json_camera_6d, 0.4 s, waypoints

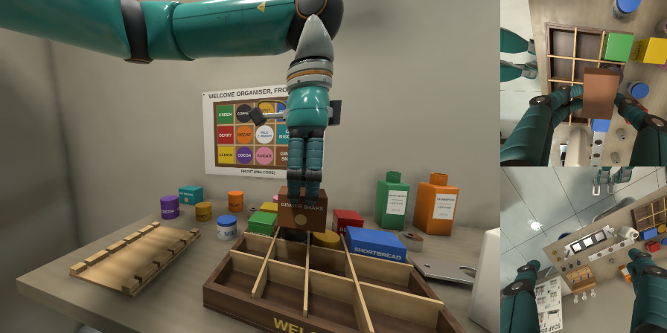R 471 -204 -36, 0 99 15, -76 -10 64, 126, tips 0 -75 146, 12 74 147, -12 74 147. L 79 42 252, -1 99 15, 30 -14 94, 42, tips 0 52 145, 12 -7 145, -12 -7 145. Base. Head 40 8. Camera 219, 0 -99 -14
{"right": {"position": [0.471, -0.204, -0.036], "rotation": [-0.646, 0.110, -0.756, -0.764, -0.095, 0.639], "gripper": 0.126, "thumb": [0.000, -0.075, 0.146], "index": [0.012, 0.074, 0.147], "middle": [-0.012, 0.074, 0.147]}, "left": {"position": [0.079, 0.042, 0.252], "rotation": [-0.954, -0.051, 0.297, 0.301, -0.137, 0.944], "gripper": 0.042, "thumb": [0.000, 0.052, 0.145], "index": [0.012, -0.007, 0.145], "middle": [-0.012, -0.007, 0.145]}, "base": [0.000, 0.000, 0.000], "head": [0.700, 0.141]}

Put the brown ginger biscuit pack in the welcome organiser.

{"right": {"position": [0.471, -0.204, -0.036], "rotation": [-0.646, 0.111, -0.756, -0.764, -0.096, 0.638], "gripper": 0.126, "thumb": [0.000, -0.075, 0.146], "index": [0.012, 0.074, 0.147], "middle": [-0.012, 0.074, 0.147]}, "left": {"position": [0.149, 0.085, 0.157], "rotation": [-0.940, -0.050, 0.336, 0.340, -0.134, 0.931], "gripper": 0.028, "thumb": [0.000, 0.034, 0.145], "index": [0.012, 0.004, 0.140], "middle": [-0.012, 0.004, 0.139]}, "base": [0.000, 0.000, 0.000], "head": [0.699, 0.141]}
